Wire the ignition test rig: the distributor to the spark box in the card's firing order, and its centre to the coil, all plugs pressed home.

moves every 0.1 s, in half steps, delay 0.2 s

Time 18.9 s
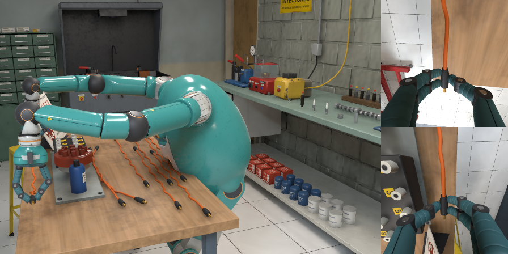C515 R326619667490599510406494465010t500485645i512513646m488512646e386567713 L382618515500599485594505534010t500514645i512487647m488488646e451577547

R514412502498500504500 L509414516500500503500
R518424511496500508500 L512426523498502507500
R523448525497502512500e499470573 L521446535495500514500
R529468533495502516500e498478598 L528466541493500518500e565502460
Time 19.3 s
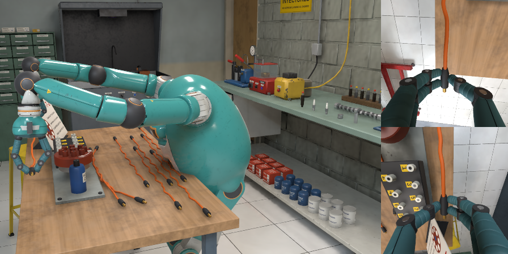C515 R328598667489599510406493465010t500485645i512513646m488512646e388557711 L383598518499599486594506535010t500514645i512487647m488488646e450568549

R534482542493500520500t500521490i500482492m500484493 L533480545494500519500t500479490i500518492m500517493e579494459
R540478550491500524500t500524487i500480490m500482491 L539480556493500525500t500476488i500520491m500519491e586488461
R546490558490500527500t500521489i500482491m500483492 L545490564492498526500t500474486i500522489m500522490e589494466
R548488559490500527500t500520490i500483492m500485493 L546488566491500529500
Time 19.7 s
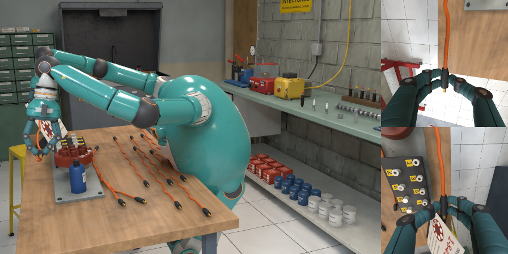C515 R334589673476597506408479466010t500485645i512513646m488512646e388551731 L388589526486597480592520533010t500514645i512487647m488488646e462566542

R546486556489500526500t500523488i500481491m500483492 L544486562493500528500
R535492541491498519500t500525487i500479490m500481491 L534492549495500521500
R523494525496498511500t500524487i500480490 L518496531498500514500
R510498510499500506500t500522489i500482492m500483492 L508500514t500476487i500520490m500519490
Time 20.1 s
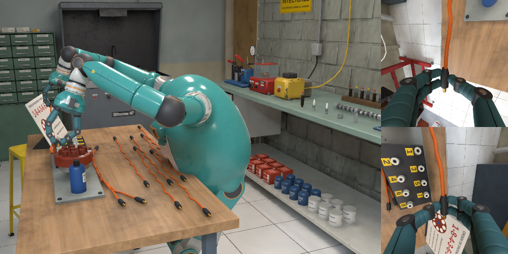C515 R343586686456590498414458469009t500485645i512512646m488512646e393551756 L397586540466590473586541531009t500514645i512487646m488488646e481564536

R501500502t500518491i500485493m500486494 L502502503t500482491i500516493m500515493
hold
hold
hold
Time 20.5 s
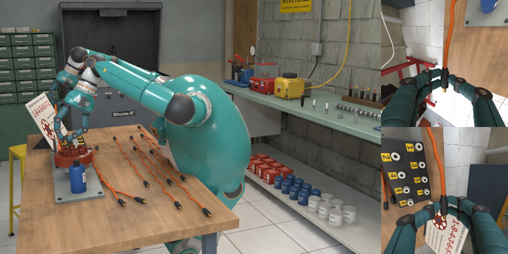C515 R346585689451587496417452470010t500485645i512512646m488512646e396551762 L399585544461587472583547531009t500514645i512487646m488488646e487563535

hold
B494497501
B483493504
B470489506
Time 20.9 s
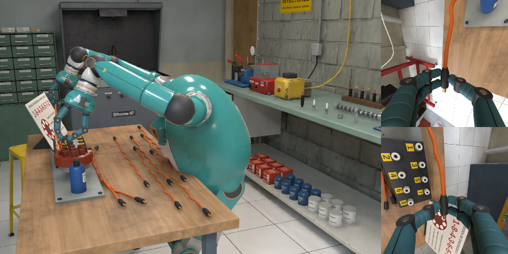C515 R346585689451587497417453470010t500485645i512512646m488512646e396551761 L399585544461588472583547531010t500515645i512487646m488488646e487563535

B459484508
B451480510
B445478512
B443478512
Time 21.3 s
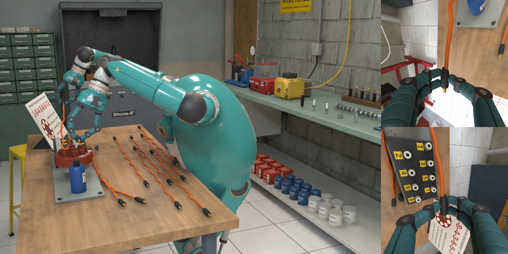C515 R355585694452587496418453468010t500485645i512512646m488512646e404551767 L411585549462588471582547532010t500515645i512487646m488488646e499563543

B445479512
B449480511
B456483509
B466487507
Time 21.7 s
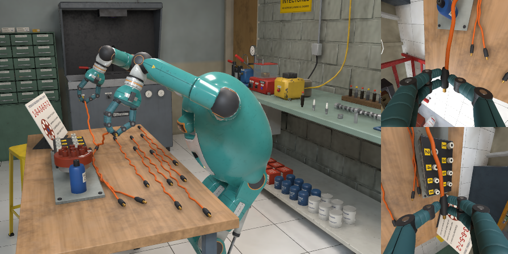C515 R376585706452587494419453465010t500485645i512512646m488512646e422551780 L437585563462588470581547535010t500515645i512487646m488488646e524563559

L496502498 B478491505
B490496502
hold
hold
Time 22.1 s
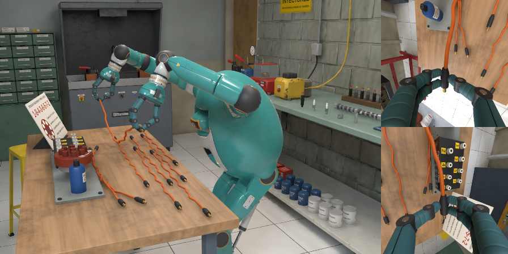C515 R390585713452587493420452464010t500485645i512512646m488512646e433551788 L454585572463587469580547537010t500515645i512487646m488488646e541563570

hold
hold
hold
hold
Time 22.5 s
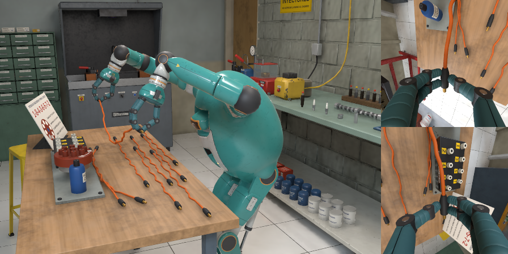C515 R389585713452587493420453463010t500485645i512512646m488512646e433551788 L453585572463588469580547537010t500515645i512487646m488488646e541563570

hold
hold
R501496502 L501496502
R503480500498500501500e495508496 L503480500500500503500e497498500
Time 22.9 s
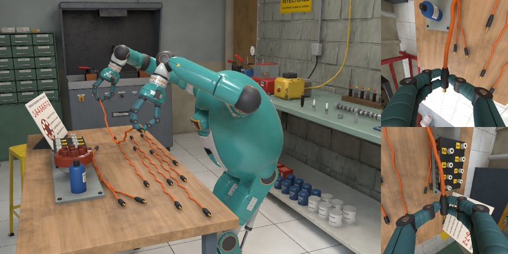C515 R389585713452587493420453464010t500485645i512512646m488512646e433551789 L453585572463588469580547537010t500515645i512487646m488488646e541563570

R503456500500500503500e497504492 L503458500e496488501
R503442500500500503500e500492490 L503444500500500503500e492478506
R504444502500500503500e504490485 L503444500e490476507
R501454502e508490484 L503454500e490478510
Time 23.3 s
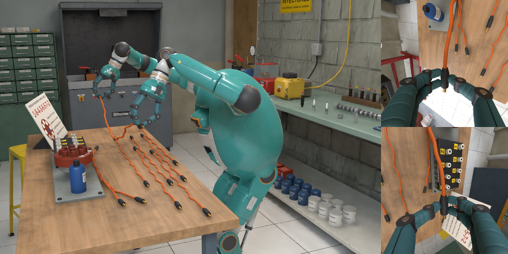C515 R390580713451587492420452464010t500485645i512512646m488512646e433551788 L454580572462587469580548537010t500515645i512487646m488488646e540562570

R497470500500500497500e513492483 L497470500e492480513
R493500498502500496500e509510481 L493496498500500497500e491496512
R493518498502500496500e499524486 L493514498501500494500e488512507
R496518498e494520492
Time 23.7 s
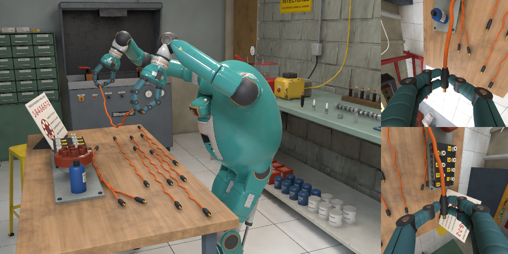C515 R390568713450586492421451464010t500485645i512512646m488512646e435549784 L454569572461587469579549537010t500515645i512487646m488488646e538556572

hold
hold
hold
hold
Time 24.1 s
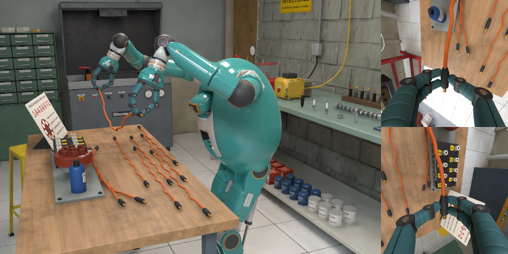C515 R389572713452588493420453463010t500485645i512512646m488512646e435552782 L453572572464588469581546537010t500515645i512487646m488488646e536558573

hold
L500500500
hold
hold
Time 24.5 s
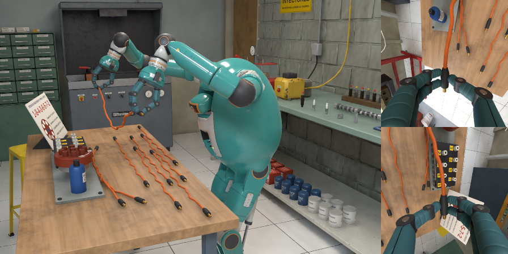C515 R389571713452587493420453463010t500485645i512512646m488512646e435552783 L453571572464588469581546537010t500515645i512487646m488488646e537558573

L500498500
L500498500501500502500
R501498504496502501500 L498500504504498505500
R503500508490504500500e507498520 L497500510508498507500e509494498
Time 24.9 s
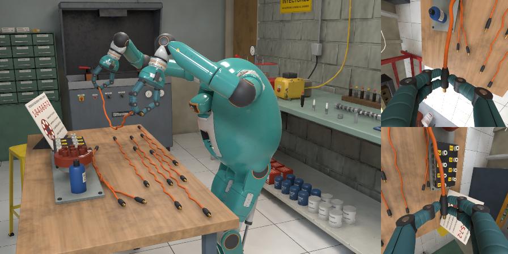C515 R389571713452587493420453463010t500485645i512512646m488512646e435552783 L453571572464588469581546537010t500515645i512487646m488488646e537558573

R505502514482506499500e512502536 L496500518514496509500e519490499
R505504521473508497500 L493502528522494516500e522496496
R505508526468510497500 L489506533524492519500e524506495
R505508526465512496500 L489506533525490521500e519514496
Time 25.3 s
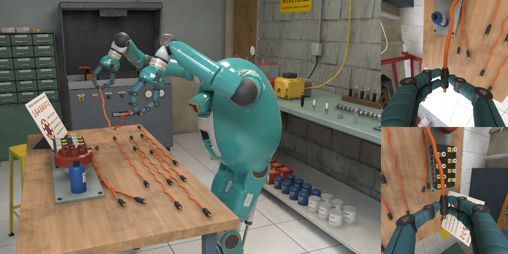C515 R390571714452587488419450469010t500485645i512512646m488512646e436552787 L453571574460588473577548541010t500515645i512487646m488488646e539557573

R506502525466512498500 L489502533527490523500
R507506527466510498500 L489506533528492521500e519530496
R507506527466510498500 L491506532528492521500e518532497
R507506527465512496500 L491506534527492523500
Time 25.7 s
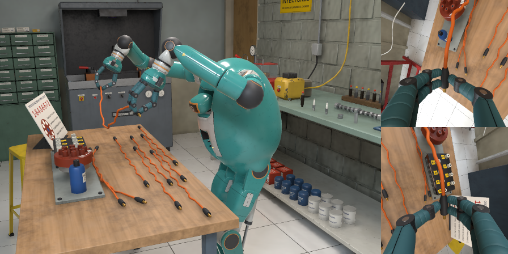C515 R391573720452583470416447490010t500485645i512512646m488512646e441558800 L450572582447584486566551556010t500515645i512487646m488488646e544560572

R506506525465512496500 L491506534527492523500
R506506525466510498500 L489506533525492521500
R506508525466510498500 L488508534525492521500
R507508527466512498500 L488508534528492521500
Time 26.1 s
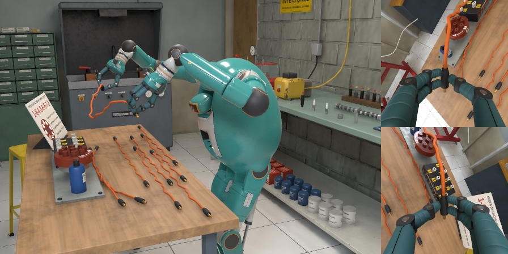C515 R392574725451574454414450511010t500485645i512512646m488512646e449562814 L447574589434575499554548570010t500515645i512487646m488488646e548566571

R508508524466512498500 L489506533528492521500
R507506522466510498500 L491506534525490521500
R507504512466510498500e546500536 L485504541525490521500
R506502501469514498500e531506522 L477502549524488519500
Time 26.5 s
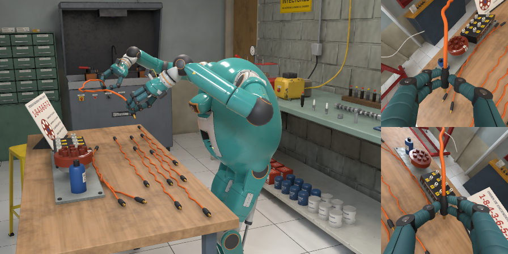C515 R394575731447561441415457531010t500485645i512512646m488512646e460564826 L444575597423563508541540582010t500515645i512487646m488488646e552574572

R503500480472516499500 L465502563523486518500
R499500461473516497500 L454498576520486517500
R498494450473518497500 L450496584520484517500
R498492447473520497500 L450492587519482516500
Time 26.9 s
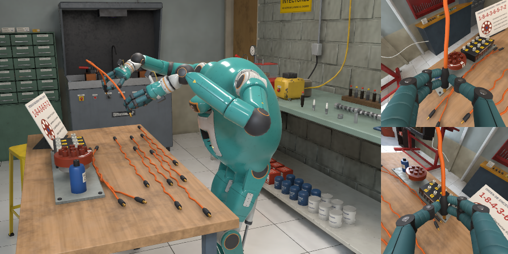C515 R395575731442547434419468549010t500485645i512512646m488512646e467567830 L439575608413549511528529591010t500515645i512487646m488488646e548584574

R498492444472520499500 L448492588519484516500
R498492444473518500500 L448492588520484517500
R500492443474518499500 L448492588522482516500
R500492446474520499500 L447492586520482517500
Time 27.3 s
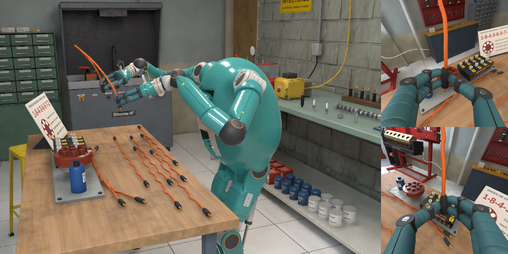C515 R394574719433535435427481565010t500485645i512513646m488512646e459580822 L427574627407536506513518597010t500515645i512487646m488488646e528594582

R490500450477518499500e469556431 L445500573516484515500t500480491i500518492e424534576
R475514456480514500500e479550438 L445508553512488513500t500478489i500520490m500518492
R454532462487510502500e492548449 L439522522508492511500t500482492i500517492m500515494
R437546469494506505500e500542460 L435534493503494510500
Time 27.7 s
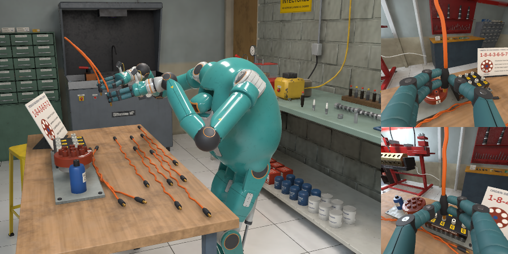C515 R393572707425524439436495577010t500485645i512513646m488512646e451594807 L415572645403524498499504600010t500515645i512487646m488488646e508604599

R428558476498504507500t500520491i500483492m500485493e503538468 L434546474499496508500t500479490i500519491m500517493
R423566480498502507500t500522489i500481491m500483492e503536468 L433550467498498507500t500476488i500521490m500519491
R419564481498502507500t500525487i500479490m500481491e503532463 L432546468498498507500t500473486i500523489m500521490
R420564479498502507500t500526486i500478489m500480490e501526457 L432546468499498508500
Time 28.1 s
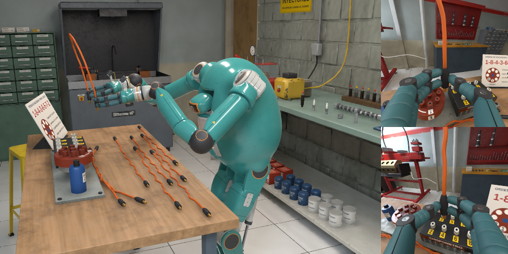C515 R380582700421518442441499581010t500485645i512513646m488512646e450603797 L401579646402517494494501600010t500515645i512487646m488488646e505609606

R423564480 L435548469499498508500t500474486
R426562480498502504500 L439548471499498506500
R436554480498502504500 L443544477498498504500
R447546479500502503500 L448538484500498503500e481500521
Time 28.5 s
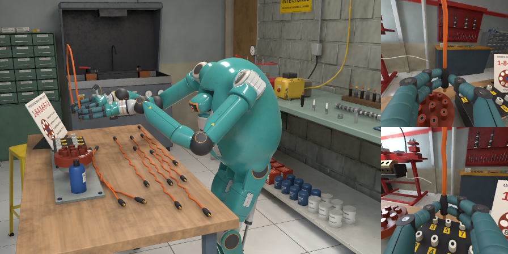C515 R363596695419514443442498581009t500485645i512512646m488511646e450609788 L386589639401511492492502600009t500514645i512488646m488488646e504611610

R459536481 L457532489e481496519
R469532481 L464530495t500478489i500520491m500517492e484498522
R476520485t500522489i500481491m500483492 L473522497t500482492i500516493m500514494e487498520
R486516491t500518492i500484493m500486494 L482516499e491498512
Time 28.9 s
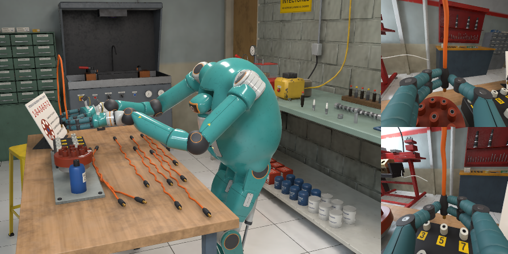C515 R351606690418512443443497582009t500485645i512512646m488511646e449611778 L375598635401509491491503600009t500514645i512488646m488489646e500611615

R492508496 L492508499
hold
hold
hold
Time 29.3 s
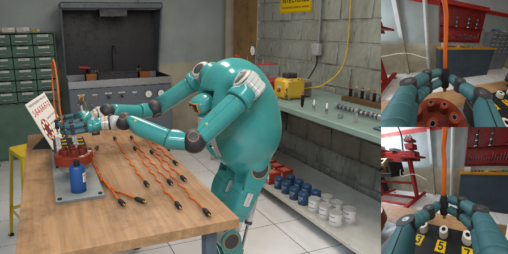C515 R347610688418512443443497582010t500485645i512512646m488512646e448611773 L370602635401509491491503600010t500515645i512487646m488488646e498611618

hold
hold
hold
hold
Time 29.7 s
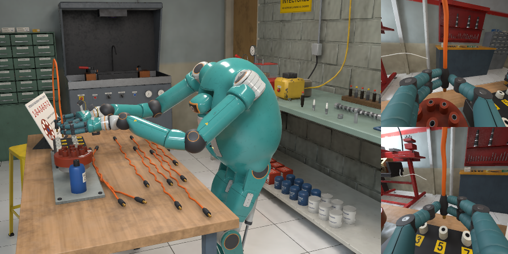C515 R347610688418512444443497582010t500485645i512512646m488512646e448611773 L370602635401509491491503600010t500515645i512487646m488488646e498611618

hold
hold
hold
R502506499 L500508500
